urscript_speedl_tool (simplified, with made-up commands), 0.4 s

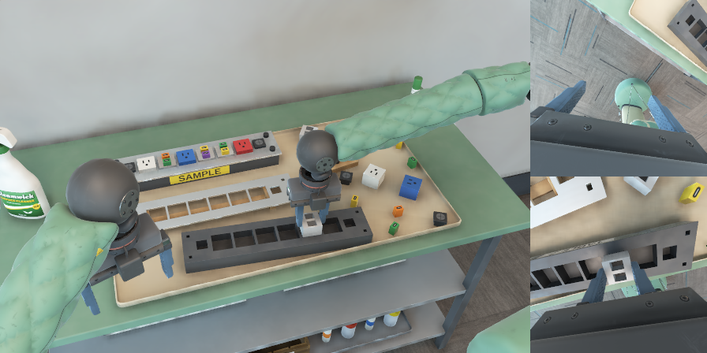R 114 923 800, 0 100 0, 98 0 20, 44. L -199 691 459, 0 100 0, 83 0 55, 110. Camera 1004, 1 70 71, 100 -1 0

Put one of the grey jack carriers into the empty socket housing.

right: speedl(in_tool([-0.001, 0.000, 0.026, 0.00, 0.00, 0.00]), a=5)
right: rq_move(183)
left: speedl(in_tool([0.000, 0.000, 0.000, 0.00, 0.00, 0.00]), a=5)
left: rq_move(0)
